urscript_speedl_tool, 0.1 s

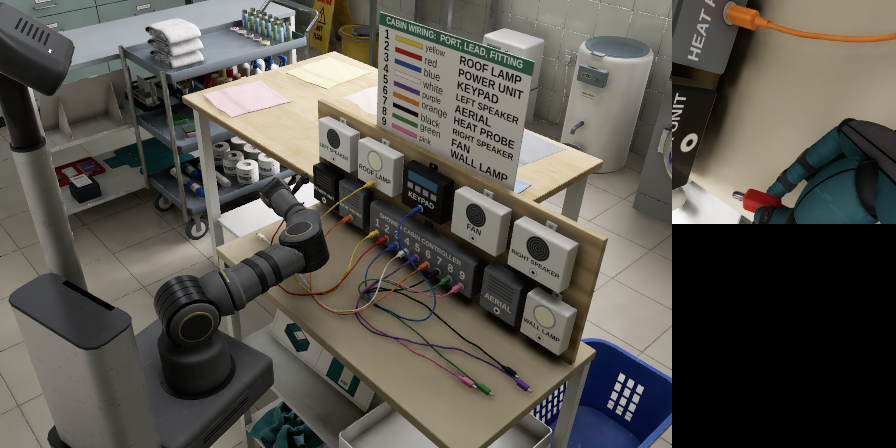R -113 984 1537, -7 28 96, 39 89 -24, 2, tips 13 29 104, 14 48 105, 6 38 53. Base. Camera 1054, 0 56 83, 100 1 0

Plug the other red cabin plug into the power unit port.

speedl(in_tool([0.086, 0.038, 0.077, 0.07, 0.21, 0.39]), a=5)
rq_move(255)
set_thumb([0.000, 0.000, 0.000])
set_index([0.000, 0.000, 0.000])
set_middle([0.000, 0.000, 0.000])
set_base([0.000, 0.000, 0.00])
